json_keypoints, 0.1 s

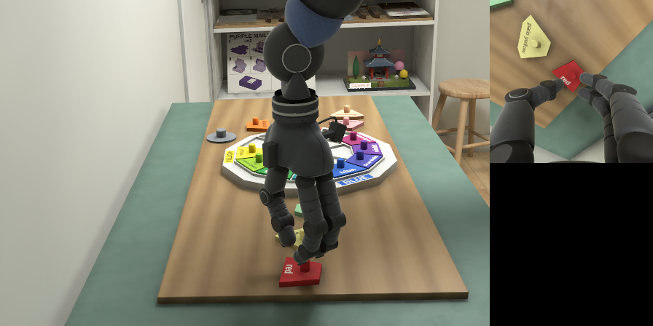R 541 348 70, 0 -1 -100, -84 55 0, 26, tips 0 -25 176, 15 24 178, -15 24 178. Base. Camera 264 1133 510, 38 -85 -36, -92 -39 -4
{"arm": {"points": [541.5, 348.4, 190.3, 560.5, 334.8, 70.3, 521.6, 360.2, 70.3], "thumb": [0.0, -25.0, 176.4], "index": [15.2, 24.2, 178.0], "middle": [-15.2, 23.7, 178.0]}, "base": [0.0, 0.0, 0.000]}

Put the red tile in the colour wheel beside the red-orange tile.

{"arm": {"points": [540.5, 348.0, 188.5, 560.1, 335.0, 68.6, 521.3, 360.2, 68.5], "thumb": [0.0, -25.1, 176.3], "index": [15.2, 23.8, 177.9], "middle": [-15.2, 23.1, 178.3]}}
